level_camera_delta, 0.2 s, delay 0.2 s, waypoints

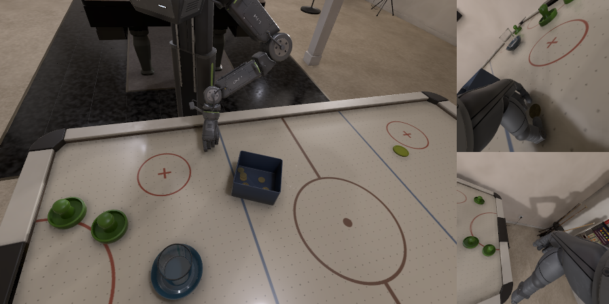R -414 101 538, 0 100 0, -50 0 -87, 81, tips 13 -10 103, 18 89 104, 3 90 105, -11 90 102, -24 88 86. L -30 669 606, 0 100 0, 0 0 100, 18, tips 14 -18 90, 14 -60 91, 5 -37 62, -9 -33 56, -18 -33 50. Camera 666, 6 75 66, 100 -9 0

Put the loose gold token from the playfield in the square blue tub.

R500500500500500500500 L500501500500501500493t500496501i500507501m500500499r500500500l500500500
